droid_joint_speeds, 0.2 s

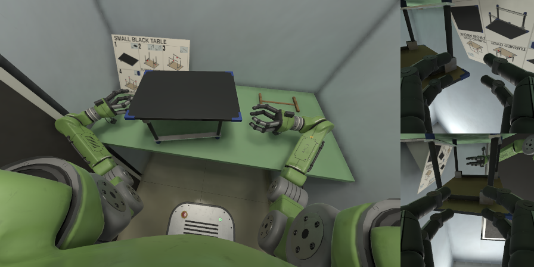R joints 30 5 42 63 156 -145 -100, 511 -176 122, 12 99 0, -99 12 0, 43, tips 19 -30 146, 18 29 146, -18 29 146, -18 -29 147. L joints 52 17 22 74 131 -116 -118, 559 402 121, 73 -68 0, 68 73 0, 44, tips 18 30 147, 18 -30 146, -18 -30 146, -18 30 147. Torso joints 521. Base. Camera 104 9 556, 56 7 -83, 12 -99 0

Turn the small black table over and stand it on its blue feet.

[0.00, 0.00, 0.00, 0.00, 0.01, -0.01, 0.01, 0.66, 0.000, 0.000, 0.000, 0.000, 0.000, 0.000, 0.000, 0.000, 0.000, 0.000, 0.000, 0.000, 0.00, -0.01, 0.01, 0.02, 0.00, 0.01, 0.01, 0.65, 0.000, 0.000, 0.000, 0.000, 0.000, 0.000, 0.000, 0.000, 0.000, 0.000, 0.000, 0.000, 0.000, 0.000, 0.000, 0.00]
